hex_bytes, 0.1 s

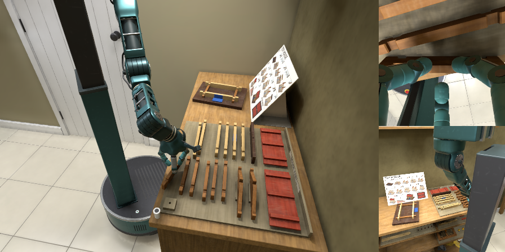R -58 647 580, 0 100 0, -82 0 -57, 29, tips 0 -22 152, 20 11 153, -20 11 152. Base. Camera 704, 0 62 78, 100 0 0

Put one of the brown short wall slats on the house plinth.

7FF800844800800800CE8800800800800800800800800800800800800
